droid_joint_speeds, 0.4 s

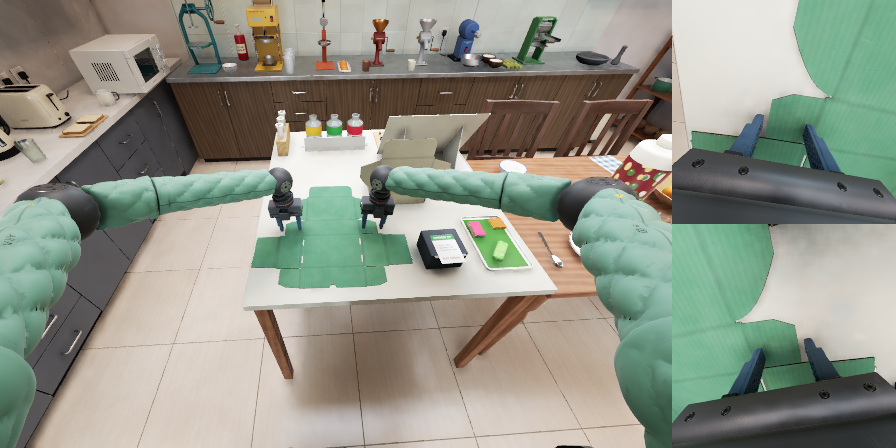R joints 73 35 -97 83 81 -69 49, 855 -166 18, 0 8 -100, 0 -100 -8, 55. L joints 74 33 -98 82 80 -69 52, 855 138 18, 0 -6 -100, 0 -100 6, 55. Torso joints 785. Base. Head -2 45. Camera 150 -3 746, 70 -3 -71, -4 -100 0

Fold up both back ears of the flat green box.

[-0.01, 0.00, 0.00, -0.01, 0.00, 0.00, -0.01, 0.50, -0.01, 0.00, 0.00, -0.01, 0.00, 0.00, -0.01, 0.49, 0.000, 0.000, 0.000, 0.000, 0.00, 0.00]
